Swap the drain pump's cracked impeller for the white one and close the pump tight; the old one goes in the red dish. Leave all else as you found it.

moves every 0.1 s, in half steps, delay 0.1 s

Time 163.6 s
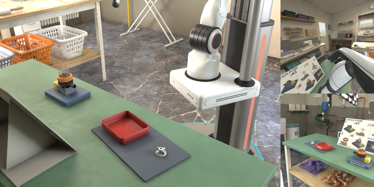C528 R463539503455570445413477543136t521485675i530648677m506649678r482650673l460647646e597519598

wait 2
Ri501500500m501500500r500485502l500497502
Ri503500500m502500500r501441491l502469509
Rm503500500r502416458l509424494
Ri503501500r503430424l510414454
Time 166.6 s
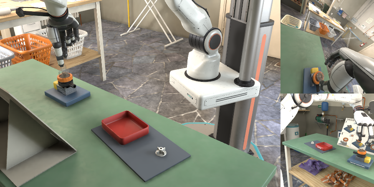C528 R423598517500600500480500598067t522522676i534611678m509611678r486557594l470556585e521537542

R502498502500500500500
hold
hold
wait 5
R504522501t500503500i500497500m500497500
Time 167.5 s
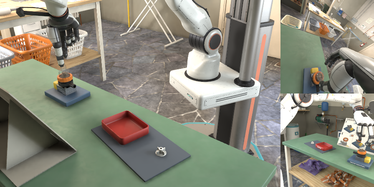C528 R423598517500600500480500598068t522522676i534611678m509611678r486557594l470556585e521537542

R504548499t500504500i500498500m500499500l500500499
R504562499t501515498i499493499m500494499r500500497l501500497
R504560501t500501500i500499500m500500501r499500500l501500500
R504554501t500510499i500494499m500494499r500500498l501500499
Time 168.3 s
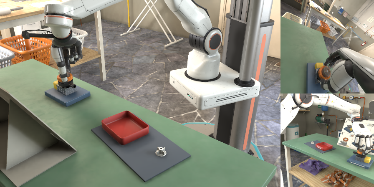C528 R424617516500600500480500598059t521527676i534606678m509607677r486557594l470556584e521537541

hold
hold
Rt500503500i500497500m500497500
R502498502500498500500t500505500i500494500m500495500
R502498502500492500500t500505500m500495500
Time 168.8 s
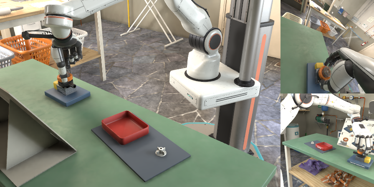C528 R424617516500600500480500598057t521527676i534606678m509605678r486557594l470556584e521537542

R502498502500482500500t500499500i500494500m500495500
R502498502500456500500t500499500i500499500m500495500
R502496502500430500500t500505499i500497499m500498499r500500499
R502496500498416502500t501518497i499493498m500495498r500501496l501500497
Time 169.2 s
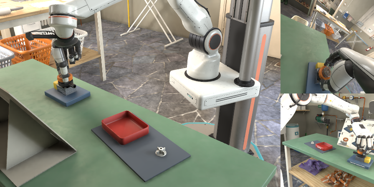C528 R424617516501600501457500590053t522527677i534602678m509600678r486557594l470556584e528530546

R502496500498410502500t502527494i499488497m500491496r500500496
R502496502498410502500t502528494i499487498m500489497r500500496l501501496
R502496502498406502500t502528494i499486497m500488496r500500496l501501496
R504496503498416502500i498486497r500500496
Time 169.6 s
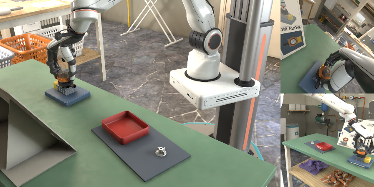C528 R424617516501600501414501550049t522530676i534601678m509600677r486557590l470556581e539522555

R504496503498430502500r500501496l500501497
R504496503496440501500r500501496l500501497
R504496503496448501500
R504498503498454502500t501526494r500501496l500501497
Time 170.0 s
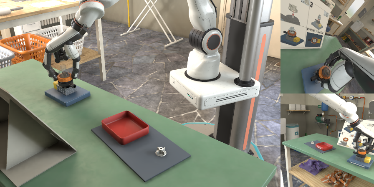C528 R424617516501600501400501492048t522531676i534601678m509601677r486558584l470558576e545518564

R502496502498458502500
R502496502498460500500r499501497l500501497
R502496502498460500500
R502496502498460500500r499502498
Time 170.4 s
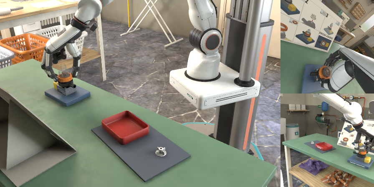C528 R424617516500600501408500461048t522531676i534601678m509601677r486559581l469559573e544518566

R502496502498458500500
R502496502496454499500
R502496502496448499500
R502496500498446498500
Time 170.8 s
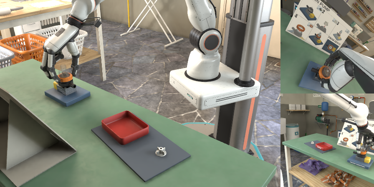C528 R424617516499600501423500436048t521531676i534601678m509601677r486560579l469559572e541519567

R502496500498440498500
R502496502498432498500
R502496502498424498500
R502496502498416498500
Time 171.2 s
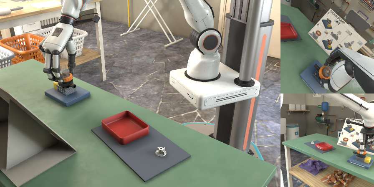C528 R424617516499600501466501406048t521531676i534601678m509601677r486560579l469559572e527526567

R502496502498414498500
R502496502499418496500
R502496502501424496500
R502496500501440496500
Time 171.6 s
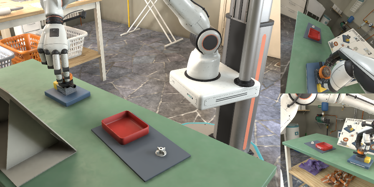C528 R424617516498600500528500404049t521531676i534601678m509601677r486560579l469559572e509540564

R502496500501460496500
R502496500501480496500
hold
hold
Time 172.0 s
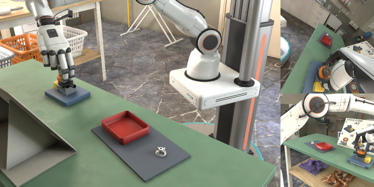C528 R424617516500600499552500414049t521531676i534601678m509601677r486560579l469559572e504547562

Rt503522495i498487497m500489497r500501500
R504496503500502500500t501509498i499495499m500495499
R504496503500506500500t500499500i500501500m500501500r500499500
R502496502500516500500t500499500r500499500
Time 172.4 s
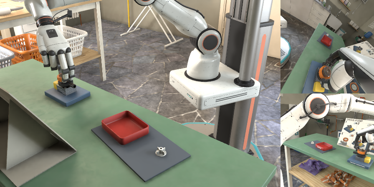C528 R424617516500600500551500414049t521531676i534601678m509601678r486560580l469559572e504546562

R502496502500540500500t501499500i500502500m500502500
R502498502500566500500t501499500i500502500m500502500
R502498502500578502500t501497500i500503500m500503500
R502496502499584504500i500503500
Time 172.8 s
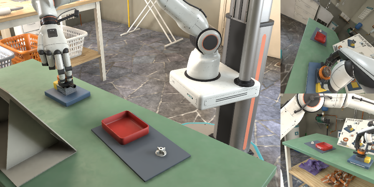C528 R424616516501600501525500403054t520528676i534604678m509604678r486559580l469559572e511538565

R504496503499584504500i500502500m500501500r500500502l500499502
R504496503499584504500t501500500r500497504
R502498500499578506500t500501500r500498508l501497507
R502496500499570506500r500499506l501498504
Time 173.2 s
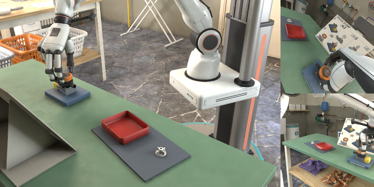C528 R424616516502600500456501410059t521526676i534607678m509606678r486558583l469558574e532523567

R504498501499562504500r500500504l502497505
R502498502501554504500r500500503l501498504
R502498500501550504500r500500503
R502496500502544502500r500500503l500500503
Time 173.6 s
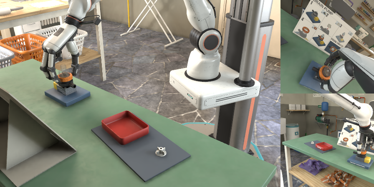C528 R424617516501600499421501439058t521527676i534607678m509606678r486557589l470554581e542519567

R502496500502542502500r500500503
R502496500502540502500r500500503l500501502
R502498500502540502500
R502498500502542502500
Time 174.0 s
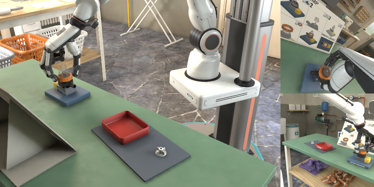C528 R424616516501600499406501467058t521527676i534607678m509606678r486557593l470555584e545517566

R502498500502542500500
R502498500502546500500
R500498500504552501500
R500498500504564501500
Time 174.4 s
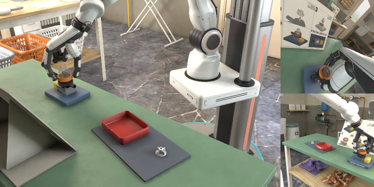C528 R424616516501600499400501495058t521527676i534607678m509606678r486557594l470555584e546517564

R500498500502574500500
R500498500502582500500
R500498500504588501500
R500500500504588499500
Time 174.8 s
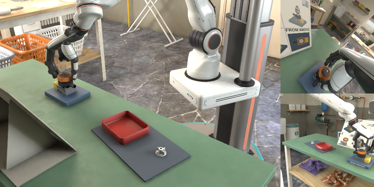C528 R424616516500600498412501548058t521527676i534607678m509606678r486557594l470555584e540521557

R502500500502586498500
R502502500502582498500
R502502500502566498500t501500500
R502502500503546496500
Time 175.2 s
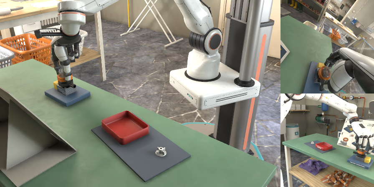C528 R424616516499600499465500594058t521527676i534607678m509606678r486557594l470555584e524534544

R502500500500524498500
hold
R502500502500500498500
hold
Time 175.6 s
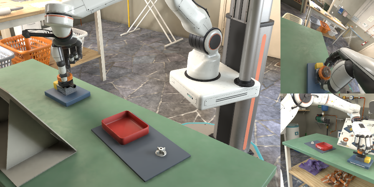C528 R424616516499600500480500598058t522527676i534607678m509606678r486557594l470555584e521537542

hold
Rt500503500i500496500m500496500
R500498502500498500500t500504500i500495500m500495500
R500498502500492500500t500504500i500495500m500495500
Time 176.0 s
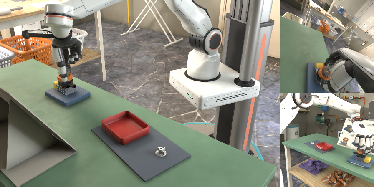C528 R424616516500600500479500598054t522528676i534603678m508603678r486557594l470555584e521537541

R502498502500482500500t500499500i500494500m501500500
R502498502500456500500t500504499i499498499m500499499
R502498502500430502500t500510499i499496499m500496499r500501497l501501497
R504496503498416502500t501518497i499494498m500493498r500500496l501501496
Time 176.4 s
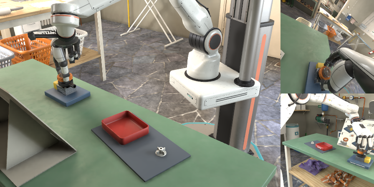C528 R424617516501600501449500586052t522528676i533602678m509602678r486557593l470556583e529530546

R502496502498414502500m500493498r500500496
R502496502500410502500t500517497i499492499m500492498r500500496l501501496
R504496503498408502500r500500496
R504496503498414502500r500500496l501501497
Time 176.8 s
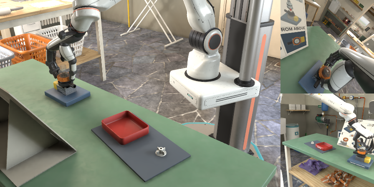C528 R424616516501600501406501535050t522530676i533602678m509601678r486557587l470557578e541520558

R504498503498428502500r500501496l500501497
R502498502498440502500
R502498502496450501500t500515497i500491498r499501496l500501497
R502498502496456501500
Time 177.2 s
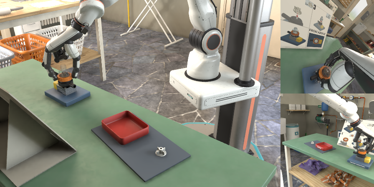C528 R424616516500600501401501488050t521530676i534602678m509602678r486558583l470558575e545518564

R502498502498458502500r499501497l500501497
R502498502498460500500
R502498502498460500500t501516497r500502498l500501499
R502498502496460499500
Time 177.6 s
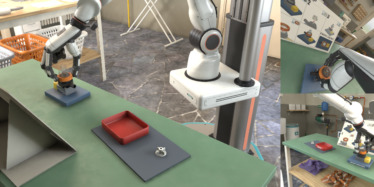C528 R424616516500600501409500458050t521530676i534602678m509602678r486559580l469559572e544518566

R502498502496458499500
R502498502498454500500
R502496502498450500500
R502496502498446498500
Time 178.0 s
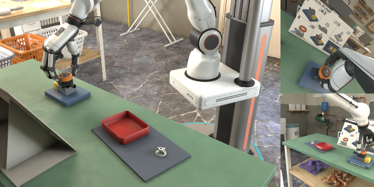C528 R424616516499600501429500429050t522530676i534602678m509602678r486560580l469560572e539519567

R502498502498440498500
R500498502498430498500
R502496500498422498500
R502496502498416498500
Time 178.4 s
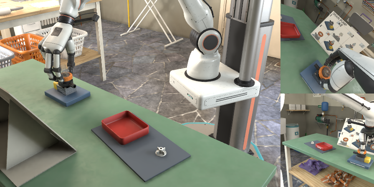C528 R424616516499600501474501403050t522530676i534602678m509602678r486560580l469560572e527526567

R500496502499416496500
R500498502499416496500
R500498502499424496500
R502496502501440496500
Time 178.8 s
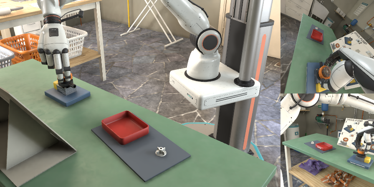C528 R423616516498600500529500404050t522530676i534602678m509602678r486560580l469560572e513536565

R502498500501460496500
R502498500501480496500
hold
hold
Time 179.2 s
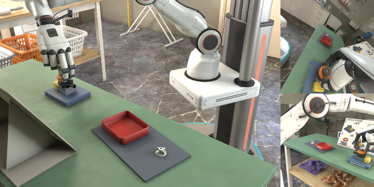C528 R423616516499600499552500414050t522530676i534602678m509602678r486560580l469560572e504546562

Rt500513498i499492499m500493498r500501499
R502496502502502498500t500506499i499497499m500497499
R502496502500506500500t500499500i500501500m500501500r500499500
R502498502500516500500t500499500i500501500m500501500r500499500
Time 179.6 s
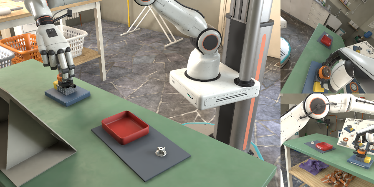C528 R423616516500600500550500413052t522529676i534603678m509603678r486561579l469560572e504546562

R502498502500540500500t500498500i500502500m500502500
R502498500500562500500t500498500i500502500m500502500
R502496502500576502500
R502496502499582504500m500502500r500499502l500499502
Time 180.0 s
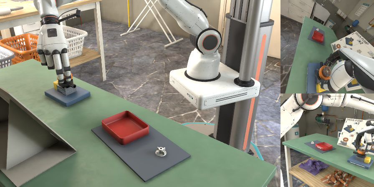C528 R424616516502600501518500402056t521527676i534605678m509605678r486560580l469560572e510539565

R504496503499584504500r500498508l501496504
R504496501499582504500r500499507l500498506
R504496501499578506500i499501500r500499505l501497506
R504496501499570506500r500500503l501499507
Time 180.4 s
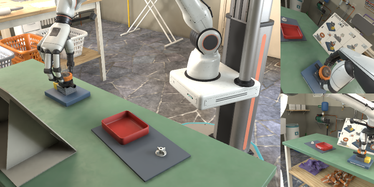C528 R423616516502600500451501413058t521527676i534606678m509606678r486558587l469556578e532523567

R504496501499562504500r500500503l501499506
R502498500501556504500r500500503l501500503
R502498500501548504500r499500503l500500502
R502496500502544502500r499500503
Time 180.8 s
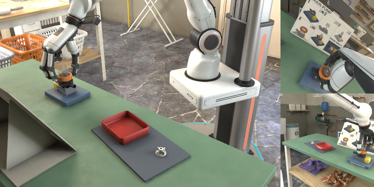C528 R424616516501600499419500441058t521527676i533606678m509606678r486558591l470555584e541519567

R502496500502544502500
R502496498502540502500r500499502
R502498500502540502500
R502498500502540500500
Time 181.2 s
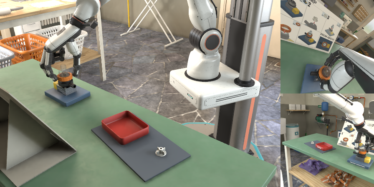C528 R424616516501600499404500470058t521527676i533606678m509606678r486557594l469555585e545517566

R502498500502542500500
R502498500504546501500
R502498500504552501500
R500496500502562500500
